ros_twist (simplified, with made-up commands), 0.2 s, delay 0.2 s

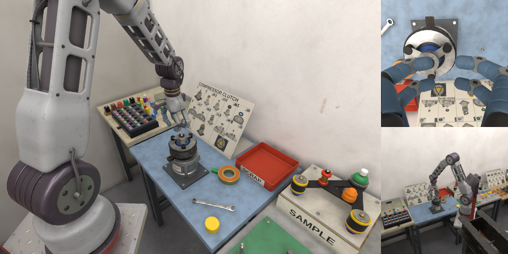R 677 -180 235, 1 1 -100, 75 66 1, 29, tips 18 -23 131, 18 22 131, -18 22 131, -18 -22 131. Base. Camera -16 -313 709, 82 9 -56, 7 -100 -6

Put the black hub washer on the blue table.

twist: {linear: {x: -0.017, y: -0.008, z: -0.066}, angular: {x: 0.00, y: 0.00, z: 0.00}}
gripper: {position: 0.029}
thumb: {thumb_x: 0.000, thumb_y: 0.000, thumb_z: 0.000}
index: {index_x: 0.000, index_y: 0.000, index_z: 0.000}
middle: {middle_x: 0.000, middle_y: 0.000, middle_z: 0.000}
ring: {ring_x: 0.000, ring_y: 0.000, ring_z: 0.000}
cmd_vel: {linear: {x: 0.000, y: 0.000}, angular: {z: 0.00}}
